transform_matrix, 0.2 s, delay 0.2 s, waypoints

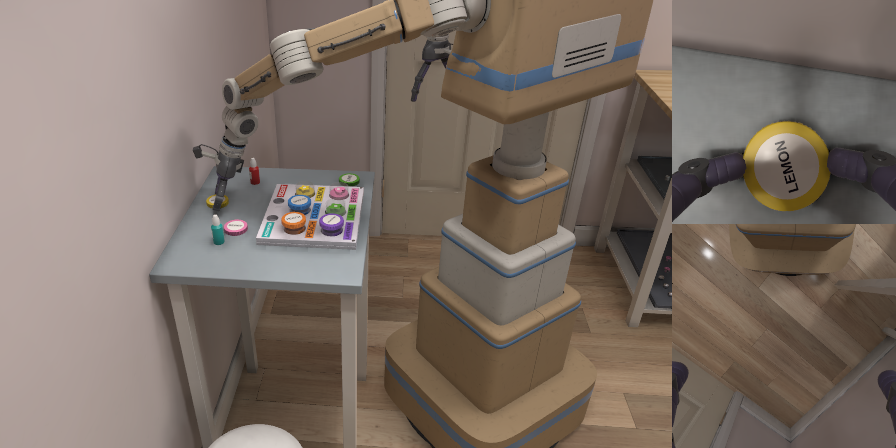R 360 -23 938, -2 0 -100, 0 100 0, 126, tips 0 -74 146, 0 74 147. L 385 656 784, 17 31 -94, 89 -46 1, 48, tips 0 34 134, 0 -31 133. Base. Camera -885 1088 1559, 71 -44 -54, -54 -84 -2
right matrix: -1.000 0.000 -0.021 0.360 0.000 1.000 0.001 -0.023 0.021 0.001 -1.000 0.938; gripper: 0.126; thumb: 0.000 -0.074 0.146; index: 0.000 0.074 0.147
left matrix: 0.426 0.888 0.171 0.385 0.833 -0.459 0.307 0.656 0.352 0.012 -0.936 0.784; gripper: 0.048; thumb: 0.000 0.034 0.134; index: 0.000 -0.031 0.133
base: 0.000 0.000 0.000

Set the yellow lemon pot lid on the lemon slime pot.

right matrix: -1.000 0.001 -0.022 0.360 0.001 1.000 0.002 -0.022 0.022 0.002 -1.000 0.938
left matrix: 0.428 0.888 0.167 0.384 0.833 -0.459 0.309 0.656 0.351 0.007 -0.936 0.799; gripper: 0.034; thumb: 0.000 0.020 0.130; index: 0.000 -0.012 0.126
base: -0.001 0.000 0.000
